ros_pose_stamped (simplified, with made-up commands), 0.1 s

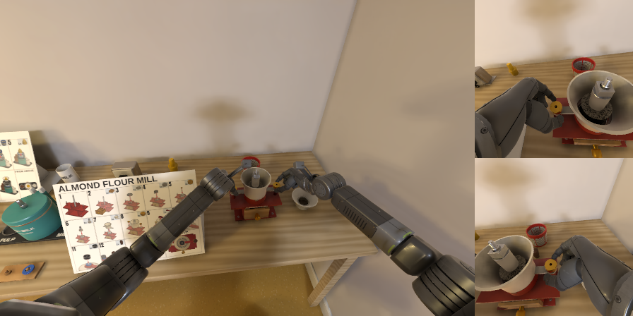R 628 -6 131, 0 64 -76, 100 0 0, 21, tips 15 22 124, 15 72 126, 6 44 74, -10 40 66, -21 39 59. L 568 159 132, 28 -32 -91, -76 -65 0, 20, tips 15 -22 124, 16 -72 126, 6 -43 74, -10 -40 66, -21 -39 60. Base. Camera 81 21 694, 75 19 -63, 24 -97 0
right_pose: {position: {x: 0.6280, y: -0.0060, z: 0.1312}, orientation: {x: -0.664, y: -0.665, z: -0.242, w: 0.244}}
right_gripper: {position: 0.0210}
right_thumb: {thumb_x: 0.0154, thumb_y: 0.0218, thumb_z: 0.1244}
right_index: {index_x: 0.0154, index_y: 0.0719, index_z: 0.1257}
right_middle: {middle_x: 0.0065, middle_y: 0.0438, middle_z: 0.0739}
right_ring: {ring_x: -0.0096, ring_y: 0.0404, ring_z: 0.0656}
right_little: {little_x: -0.0210, little_y: 0.0387, little_z: 0.0592}
left_pose: {position: {x: 0.5679, y: 0.1595, z: 0.1323}, orientation: {x: 0.886, y: -0.409, z: 0.198, w: 0.091}}
left_gripper: {position: 0.0201}
left_thumb: {thumb_x: 0.0152, thumb_y: -0.0225, thumb_z: 0.1240}
left_index: {index_x: 0.0156, index_y: -0.0717, index_z: 0.1258}
left_middle: {middle_x: 0.0058, middle_y: -0.0435, middle_z: 0.0740}
left_ring: {ring_x: -0.0099, ring_y: -0.0405, ring_z: 0.0657}
left_little: {little_x: -0.0214, little_y: -0.0391, little_z: 0.0597}
base: {forward: 0.0000, left: 0.0000, turn_left: 0.000}

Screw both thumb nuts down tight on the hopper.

right_pose: {position: {x: 0.6144, y: 0.0058, z: 0.1307}, orientation: {x: -0.663, y: -0.666, z: -0.243, w: 0.239}}
right_gripper: {position: 0.0211}
right_thumb: {thumb_x: 0.0155, thumb_y: 0.0217, thumb_z: 0.1244}
right_index: {index_x: 0.0154, index_y: 0.0718, index_z: 0.1257}
right_middle: {middle_x: 0.0065, middle_y: 0.0440, middle_z: 0.0733}
right_ring: {ring_x: -0.0097, ring_y: 0.0406, ring_z: 0.0656}
right_little: {little_x: -0.0207, little_y: 0.0387, little_z: 0.0592}
left_pose: {position: {x: 0.5514, y: 0.1579, z: 0.1318}, orientation: {x: 0.887, y: -0.410, z: 0.195, w: 0.088}}
left_gripper: {position: 0.0205}
left_thumb: {thumb_x: 0.0152, thumb_y: -0.0226, thumb_z: 0.1240}
left_index: {index_x: 0.0155, index_y: -0.0715, index_z: 0.1257}
left_middle: {middle_x: 0.0057, middle_y: -0.0436, middle_z: 0.0742}
left_ring: {ring_x: -0.0099, ring_y: -0.0401, ring_z: 0.0662}
left_little: {little_x: -0.0210, little_y: -0.0392, little_z: 0.0591}
